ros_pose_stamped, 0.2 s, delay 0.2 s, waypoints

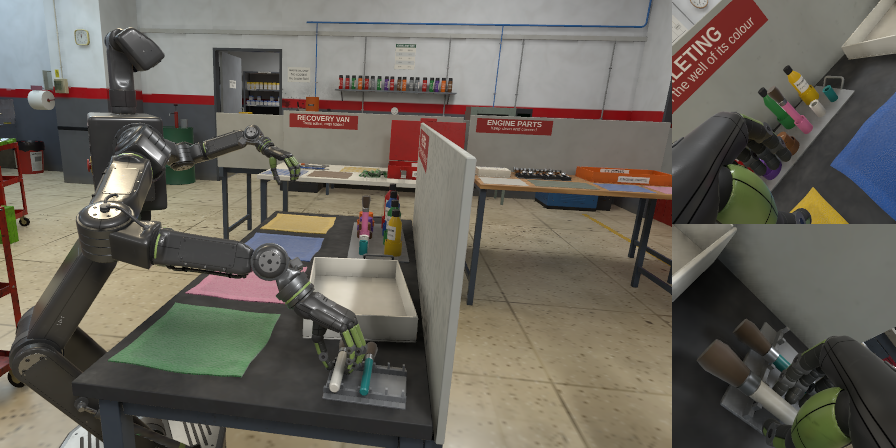R 294 -741 29, 3 -21 -98, 80 -58 15, 22, tips 15 28 124, 21 65 125, 4 65 125, -13 66 122, -28 68 110. L 568 192 203, 17 -26 -95, -51 80 -31, 48, tips 15 -15 125, 21 -79 125, 4 -78 125, -12 -79 121, -28 -81 109. Base. Camera -73 -1372 481, 47 85 -25, 88 -47 4
right_pose: {position: {x: 0.2935, y: -0.7407, z: 0.0287}, orientation: {x: 0.889, y: 0.446, z: -0.035, w: 0.102}}
right_gripper: {position: 0.0222}
right_thumb: {thumb_x: 0.0155, thumb_y: 0.0278, thumb_z: 0.1242}
right_index: {index_x: 0.0207, index_y: 0.0647, index_z: 0.1254}
right_middle: {middle_x: 0.0040, middle_y: 0.0653, middle_z: 0.1251}
right_ring: {ring_x: -0.0126, ring_y: 0.0657, ring_z: 0.1215}
right_little: {little_x: -0.0279, little_y: 0.0683, little_z: 0.1095}
left_pose: {position: {x: 0.5677, y: 0.1923, z: 0.2035}, orientation: {x: -0.275, y: 0.948, z: -0.152, w: 0.046}}
left_gripper: {position: 0.0482}
left_thumb: {thumb_x: 0.0153, thumb_y: -0.0153, thumb_z: 0.1245}
left_index: {index_x: 0.0207, index_y: -0.0786, index_z: 0.1254}
left_middle: {middle_x: 0.0037, middle_y: -0.0784, middle_z: 0.1253}
left_ring: {ring_x: -0.0122, ring_y: -0.0788, ring_z: 0.1213}
left_little: {little_x: -0.0276, little_y: -0.0813, little_z: 0.1090}
base: {forward: 0.0000, left: 0.0000, turn_left: 0.000}

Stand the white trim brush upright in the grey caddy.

right_pose: {position: {x: 0.2941, y: -0.7403, z: 0.0280}, orientation: {x: 0.888, y: 0.447, z: -0.033, w: 0.101}}
right_gripper: {position: 0.0097}
right_thumb: {thumb_x: 0.0145, thumb_y: 0.0337, thumb_z: 0.1242}
right_index: {index_x: 0.0208, index_y: 0.0561, index_z: 0.1256}
right_middle: {middle_x: 0.0040, middle_y: 0.0574, middle_z: 0.1252}
right_ring: {ring_x: -0.0126, ring_y: 0.0577, ring_z: 0.1216}
right_little: {little_x: -0.0274, little_y: 0.0584, little_z: 0.1096}
left_pose: {position: {x: 0.5677, y: 0.1931, z: 0.2034}, orientation: {x: -0.278, y: 0.947, z: -0.154, w: 0.048}}
left_gripper: {position: 0.0479}
left_thumb: {thumb_x: 0.0153, thumb_y: -0.0155, thumb_z: 0.1245}
left_index: {index_x: 0.0207, index_y: -0.0793, index_z: 0.1255}
left_middle: {middle_x: 0.0035, middle_y: -0.0786, middle_z: 0.1254}
left_ring: {ring_x: -0.0121, ring_y: -0.0797, ring_z: 0.1220}
left_little: {little_x: -0.0275, little_y: -0.0813, little_z: 0.1089}
base: {forward: 0.0000, left: 0.0003, turn_left: 0.001}
